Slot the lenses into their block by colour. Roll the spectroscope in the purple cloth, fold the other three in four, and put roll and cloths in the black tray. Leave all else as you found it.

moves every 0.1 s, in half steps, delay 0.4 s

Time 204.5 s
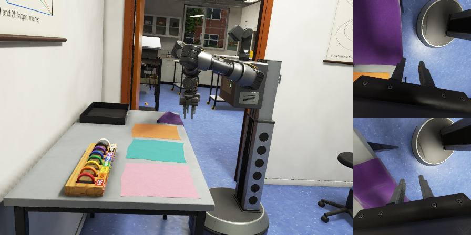C515 R533605705507600499599493487039e507506755 L527605670507600499599493487039e518511616

R437484495492502508500 L440484507511500505500
R434496496492502508503 L438496513511500505503
R434510498490502509500 L436508518510502507500
R434516498490500509500 L435516520510502507500e493516506
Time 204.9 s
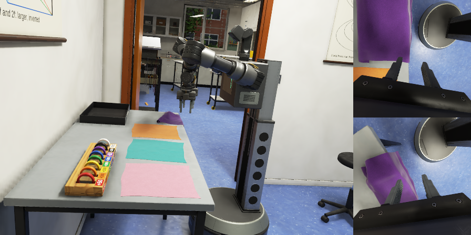C515 R526596705503600495599496486048e508500760 L521597671504600504599496486048e521506612

R434518498492500509500 L437520521511502505500
R432520497492502509500e493520517 L435520520510502507500
R432520495492502508500e493520517 L437518521510500507500
R436518497492502508500e494522515 L439518520510500507500
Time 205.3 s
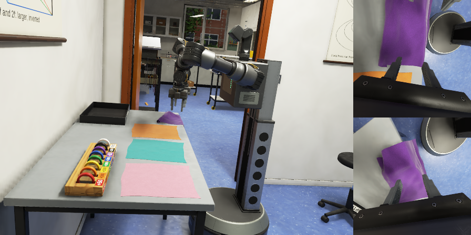C515 R512597704497599488599501485051e508501767 L507597674501599512599501485051e521508609

R446514499492502508500e496520516 L450516516508502506500
R461510499493500506500e497514512 L462512512
R481506498 L480504507504500502500
hold
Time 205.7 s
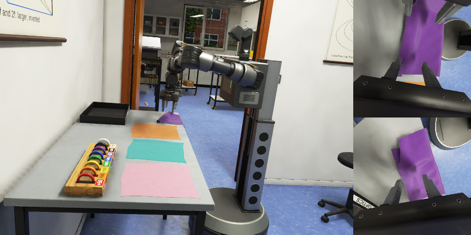C515 R497601704491598483599506484051e506506771 L493601678497598520599506484051e519512611

R500498500
hold
hold
hold
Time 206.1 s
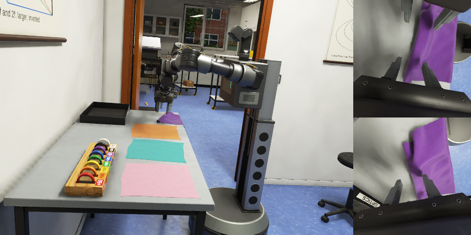C515 R490603704488597479598508484051e505509773 L486603681496597523598508483051e518516613

hold
L502498501
hold
hold
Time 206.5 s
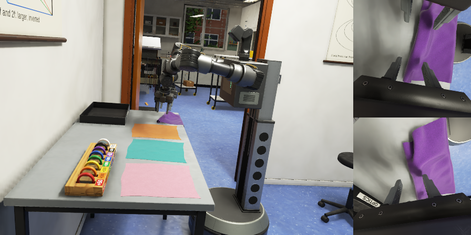C515 R490603704488597479598509484051e505509773 L486603680496597524598508484051e518516613

hold
R502506496500502500500 L502506501
R505510493 L502512501500502500500
R506516492500504500500 L504518502500504500500
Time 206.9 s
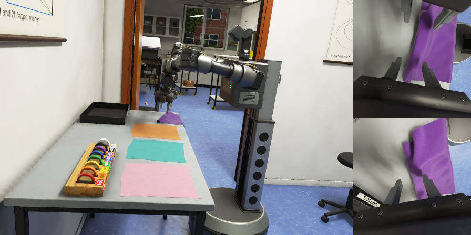C515 R490603704488597479598509484051e505509773 L487603681496597524598508484051e518516613

R506520492500504500500 L504520502499504502500
R503522493500504500500 L502524501499504502500
R502522494 L502524501
R503524497 L500524500
R501524498 L500522500
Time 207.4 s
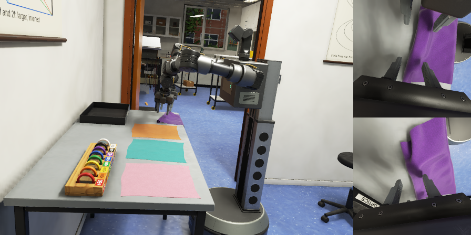C515 R491605702488597479598509482051e505510772 L487605681496597524598508482051e518517613

R500520500 L500518500
R500514500 L500514500
R500508500
hold
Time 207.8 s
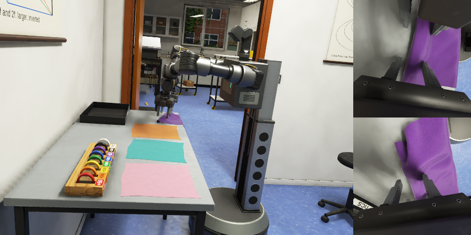C515 R492610701487597480598509480051e504514770 L487610681496597523598509480051e517521614

hold
hold
hold
hold
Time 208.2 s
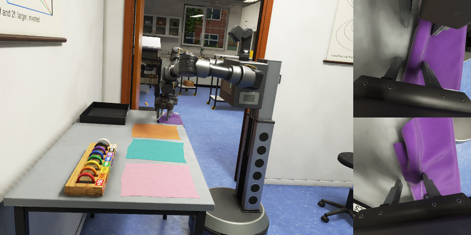C515 R491613701487597479598509480051e503517770 L487613681496597523598509480051e517523614

L501500498
hold
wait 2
R500500500500500500496 L500500500500500500496
hold
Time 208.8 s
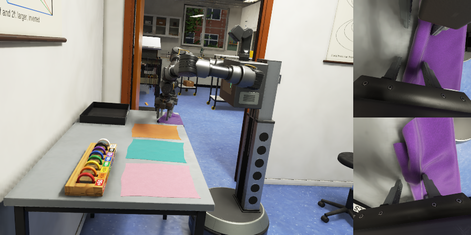C515 R492613701487597479598509480051e503517770 L487613681496597523598509480051e517523614

hold
R502500501500500500496 L500500500500500500496
hold
R500500500500500500496 L500498500500500500496
hold
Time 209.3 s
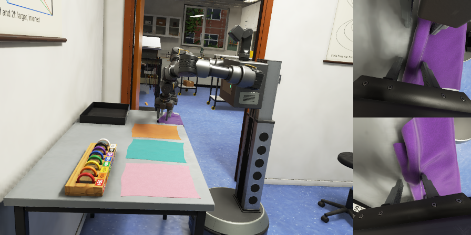C515 R491613701487597479598509480047e503517770 L487613681496597523598509480047e517523614

R500500500500500500496 L500500500500500500496
hold
R500500500500500500496 L500500500500500500496
hold
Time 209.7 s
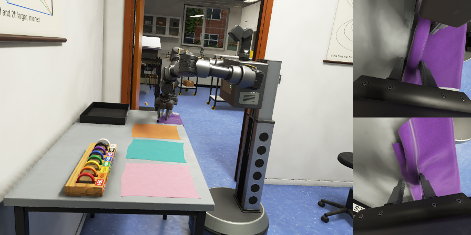C515 R492613701487597479598509480039e503517770 L487613681496597523598509480039e517523614

R500500500500500500496 L500500500500500500496
hold
R500500500500500500496 L502500501500500500496
hold
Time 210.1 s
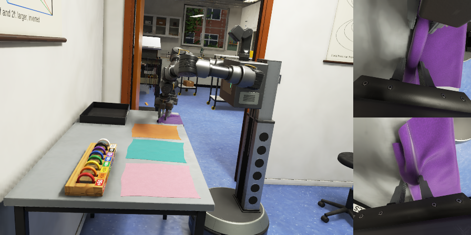C515 R492613701487597479598508480031e503517770 L487613681496597523598509480031e517523614

L500498500500500500496
hold
R500498500499500502496 L500500500500500500496
hold
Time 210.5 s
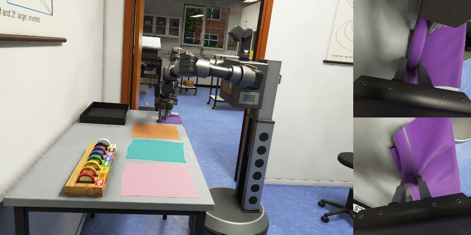C515 R491613701487597479598508480026e503517770 L487613681496597523598509480025e517523614

hold
hold
R500490500 L497490501
R497480501 L496480500
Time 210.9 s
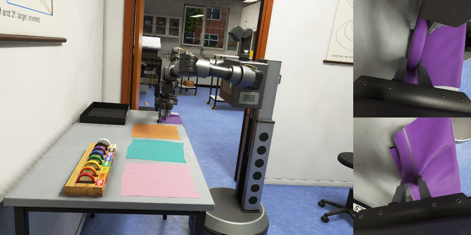C515 R491613701487597479598509480026e503517770 L487613681496597523598509480025e517523614

R493468501500498500500 L495468502500498500500
R490460502503496499500 L492460503
R483454504502496501500e509462504 L486454503502496501500
R479454504501496503500e510462507 L481454503501496503500
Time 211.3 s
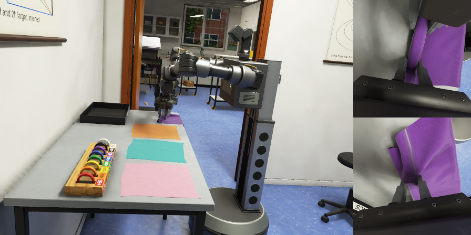C515 R491612701487597479598509480026e503517770 L487612681496597523598509480025e517523614

R474454504501494503500e509468508 L476454505501494503500
R471456507500494504500e509472510 L473456506500494504500
R466456507500492504500e509472508 L471458507500492504500
R466458507500492504500e508476506 L471458507500492504500
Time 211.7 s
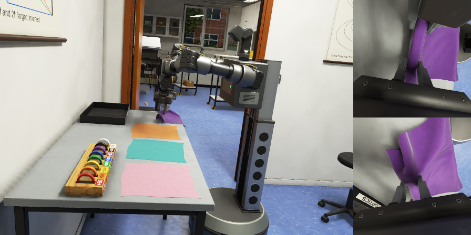C515 R488603702487597480598509482026e504511771 L485603681495597524598509482025e517518614

R466458507500492504505e510472507 L471458507500492504500
R466458507499494506500e509474504 L471456507501494507500
R467460506499494506500 L471460507501494507500
R465460505501492507500 L467460506499492506500
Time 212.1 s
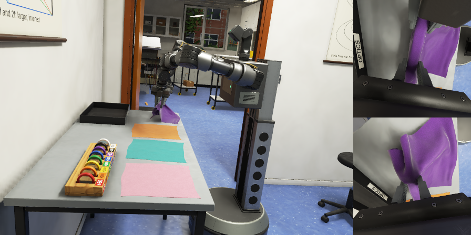C515 R482594703485597480598512487026e507504773 L479594683491597524598512487025e518512616

R461462505501492507500 L465462505499492506500
R459464504499492506500 L464464504501492507500
R459466504501492507500 L462466503501494509500
R457466504501494509500 L459468504501494509500e504480521
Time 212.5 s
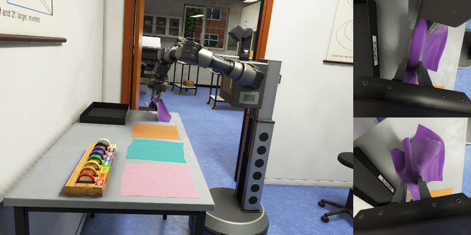C515 R474585705482596479598516492026e508499774 L472585684486596524598516492025e519507619

R455468503500494511500 L459468504500492511500
R455470503501492509500 L461466505500492511500
R459470504501492509500 L464470504501492509500
R462474501499494508500 L464474502501494509500
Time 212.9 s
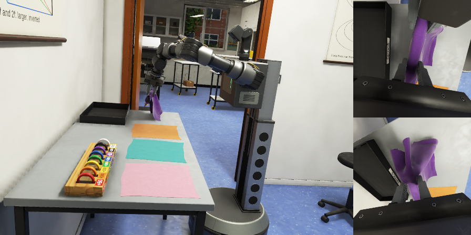C515 R465577706478595478598522498026e510495773 L464577685480595523598521497025e519503623

R471480501499496506500 L473478502501496507500
R480484502500496504500 L480484500500496504500
R489490500 L489490500
hold
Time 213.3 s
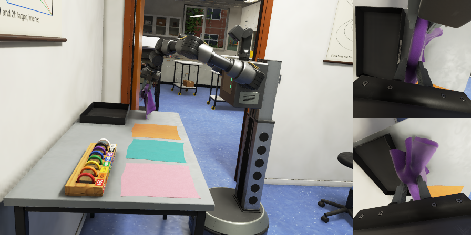C515 R456571707473594477596528502026e511493772 L456571686472594522596528502025e520500628

hold
hold
R502500501
hold
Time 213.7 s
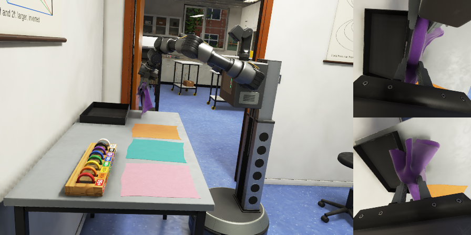C515 R452568707471593476595531504026e511493771 L452568686470593521595530504025e520499630

hold
hold
L500500500
hold
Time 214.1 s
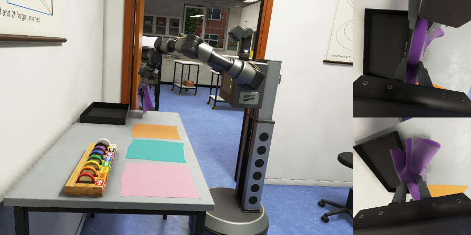C515 R452568707471593476595531504026e511493771 L452568686470593521595530504025e520499630

hold
hold
hold
R504506500 L504504500
R509512499501500498500 L508510501501500498500
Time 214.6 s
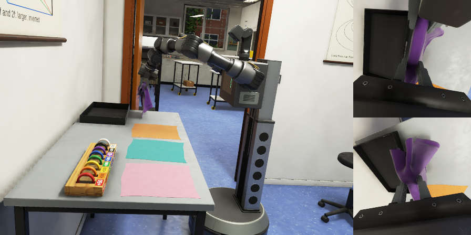C515 R452568707471593476595531504026e511493771 L452568686470593521595530504025e520499630

R513518501501500494500 L513518501500500496500
R517524501501500494500e497506501 L515524500500498496500
R519528502501500494500e497508503 L519528502501498494500
R523528501499500491500e496510505 L521528502501500492500
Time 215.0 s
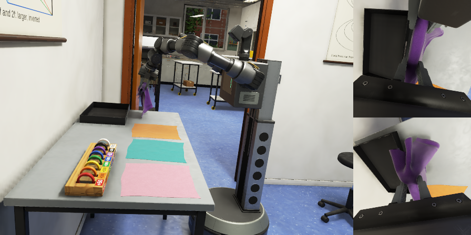C515 R452569707471593477595531504026e511493771 L453569686470593521595530504025e520499630

R526528500500500489500 L523528501501500492500
R526528500499500491500 L525528502501500492500
R528526501499498491500 L528526501501500492500
R530526502500498489500 L530524502501500492500
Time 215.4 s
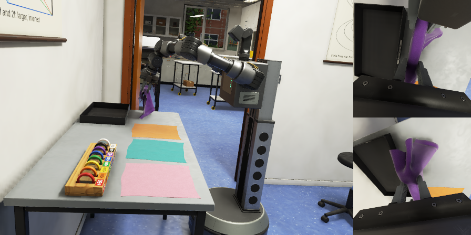C515 R456574707475594477596526504026e510495771 L457574686474594521597526504025e519502629

R530524502502500490500 L530524502501498492500
R530524502501500492500 L528524501499500491500
R530524502499500491500 L528526501499500491500
R530526502500500489500 L530526502499500491500
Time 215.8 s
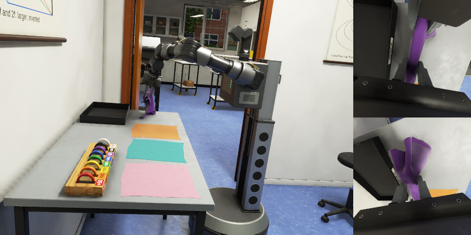C515 R461580707482596477598519504026e509497773 L462580687480595522598520504025e518505627

R530526502500500489500 L528524501501500492500
R528524501501500492500 L528524501501500492500
R528522501501498492500 L527524503501500492500e498506499
R525520502501498492500 L523520501499500491500e498508499
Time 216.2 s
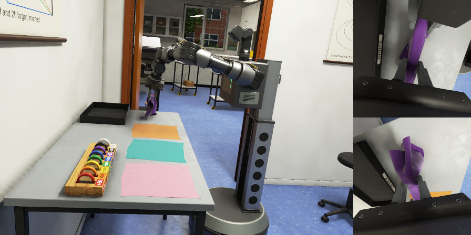C515 R468586708489597477599513504026e508500774 L469586687486597522599513504025e518508626

R519516502499500493500 L519514502501500494500e498508499
R515512500500500496500 L514512502500498496500
R509504499
hold
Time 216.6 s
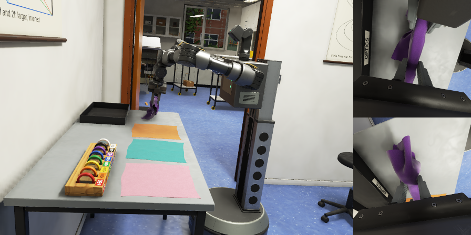C515 R473591708495597478600506505026e507503775 L474591687492597522600507504025e517511624

hold
hold
L500500500
R504504500499500497500 L504504500501500498500
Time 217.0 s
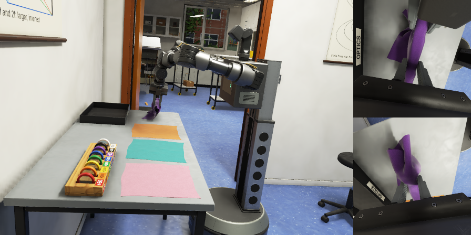C515 R476593708498597478600504505026e506505775 L477593687495597522600504505025e517512624

R511508500500500496500 L509508499502500496500
R515514500501500494500 L513514501500500496500
R519518502501500494500 L517518501501500494500
R522520500499500491500 L522520500501500492500
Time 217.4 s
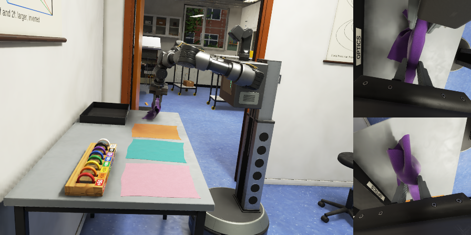C515 R476593708498597478600503505026e506505775 L477593687495597522600504505025e517512624

R523520501499500491500 L523520501501500492500
R523522501499500491500e496510498 L523522501499500491500
R523522501500500489500 L523524501500500489500
R525522502500500489500 L523522501500500489500
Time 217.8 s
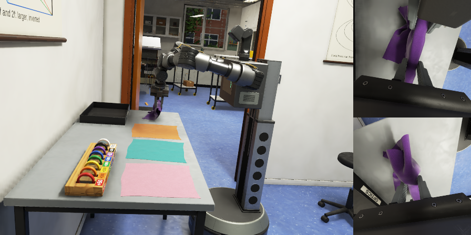C515 R479597708502597478600499504026e506507776 L480597687500597523600499504025e516514623

R523522501499500491500 L523522501501500492500
R524520499501498492500 L525522502501498492500
R526520500501498492500 L525520502499498491500
R528518501501500494500 L526518500501500492500
